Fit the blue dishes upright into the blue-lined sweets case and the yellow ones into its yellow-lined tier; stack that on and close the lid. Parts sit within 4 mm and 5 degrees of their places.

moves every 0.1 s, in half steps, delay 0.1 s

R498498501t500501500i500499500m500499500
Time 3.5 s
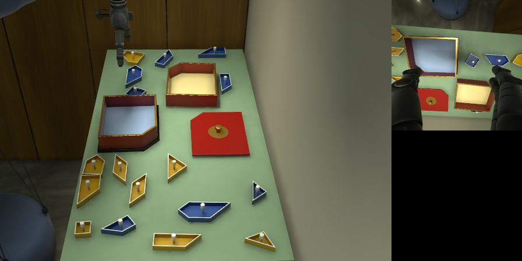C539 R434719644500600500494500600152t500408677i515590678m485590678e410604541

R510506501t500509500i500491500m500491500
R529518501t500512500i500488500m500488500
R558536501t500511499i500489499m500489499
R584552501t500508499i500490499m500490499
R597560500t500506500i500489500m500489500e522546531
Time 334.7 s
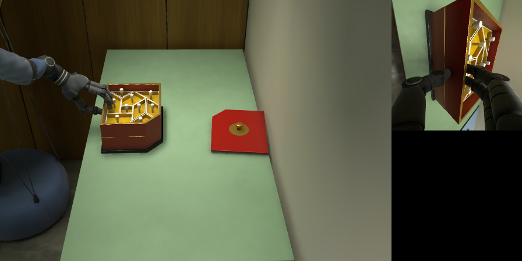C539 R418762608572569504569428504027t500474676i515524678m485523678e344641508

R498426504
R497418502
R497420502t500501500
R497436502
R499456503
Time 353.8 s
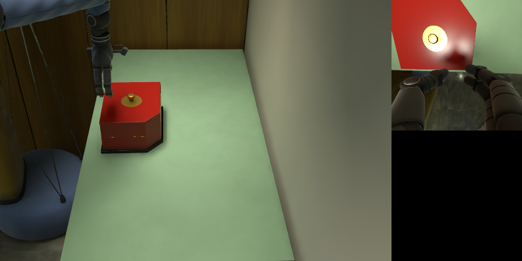C539 R426729591500600496503496400035t500471677i515527678m485528678e373621505

R489494493
R490494495
R491496496
R493494497
R492494495
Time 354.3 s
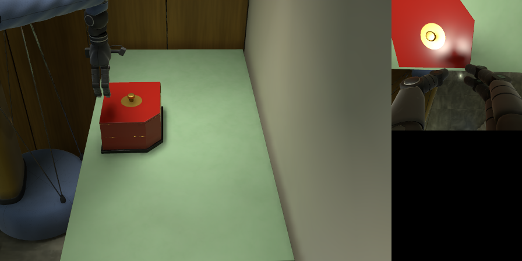C539 R425728589500600496503496400035t500471677i515527678m485528678e370621504

R492494495
R492494495e480500494
Re485498495
hold
hold
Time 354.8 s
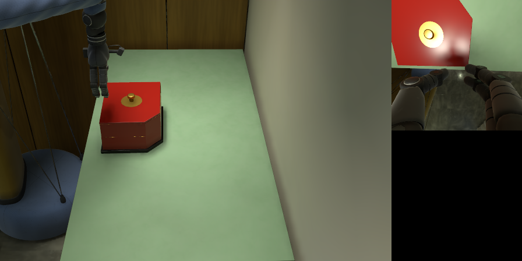C539 R424727587500600496503496400035t500471677i515527678m485528678e368621503

hold
hold
hold
hold
hold
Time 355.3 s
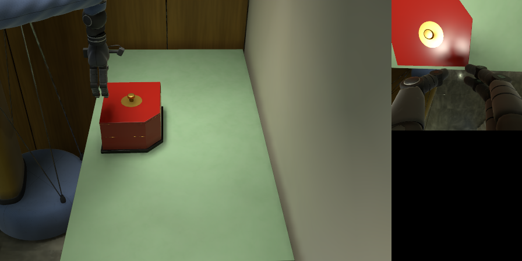C539 R424727587500600496503496400035t500471677i515527678m485528678e368621503

hold
hold
hold
hold
hold
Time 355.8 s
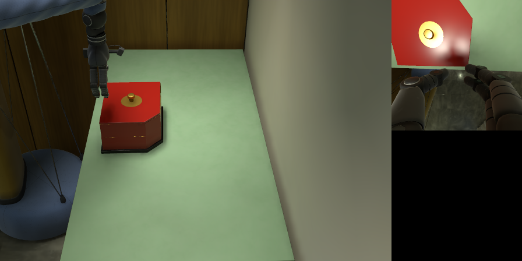C539 R424727587500600496503496400035t500471677i515527678m485528678e368621503

done
